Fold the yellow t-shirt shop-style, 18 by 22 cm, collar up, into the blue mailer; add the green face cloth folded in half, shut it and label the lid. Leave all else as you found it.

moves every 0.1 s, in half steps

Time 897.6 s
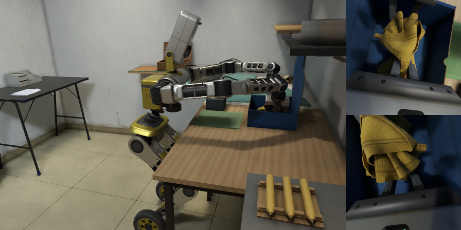C520 R629626579514590541595499469038e551574538 L630618603483586452405499531015e590576681

R499500501500500500490
hold
R499500501
R499498501500500500490
hold
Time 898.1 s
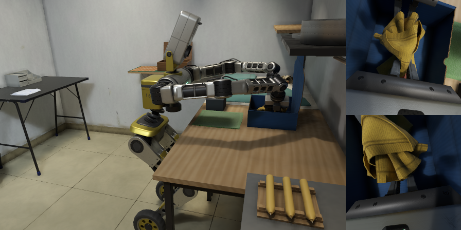C520 R629626579514590541595499469018e551574538 L630618603483586452405499531015e590576681

R499500501
hold
R500500500500500500491
R499500501
R499500501500500500495
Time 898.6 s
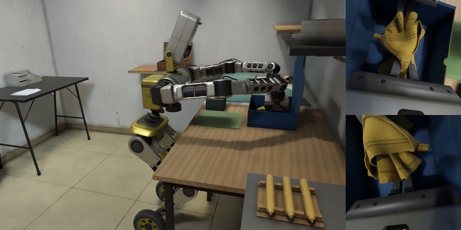C520 R628626580514590541595499469004e551574537 L630618603483586452405499531015e590576681

R499500501
hold
hold
R500498500
hold
hold
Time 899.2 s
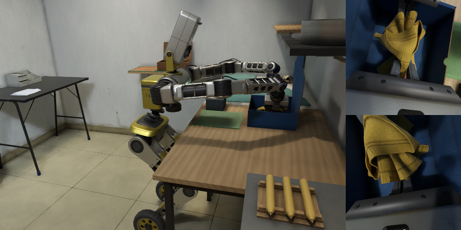C520 R628626580514590541595499469004e551574537 L630618603483586452405499531015e590576681

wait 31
R496502499499500501500 L500506497501500499500
R491504497496500502500 L500512494504500498500
R490504496496502502500 L501514493507500498500
R491504497496502502500 L503514494507498498500
R491504497496500502500 L500514494506498497500
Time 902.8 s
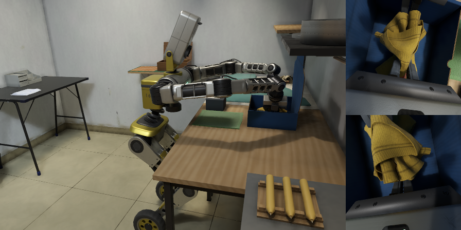C520 R626627579513591539595500468004e550573536 L630621601484588455405499531015e590576679

R489502498496500502500 L500514494506500497500
R489502498496500502500 L501512493506500497500
R490502499496500502500 L501512496506498500500
R489502500496502502500 L501512499506498500500
R487502499496502502500 L501510496506500497500
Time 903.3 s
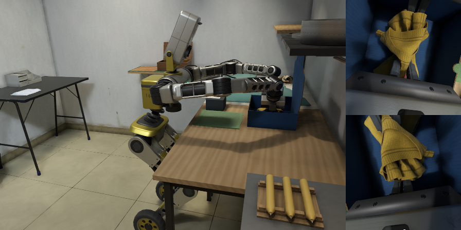C520 R624627579512593535595500467004e550571534 L630624600486591460405499531015e591577677

R489502500496500502500 L500508494506500497500
R489500503496500502500 L500508497
R489500503496500499500 L501508499503498500500
R487500502496500499500 L500510497
R486500500 L498510496503500500500
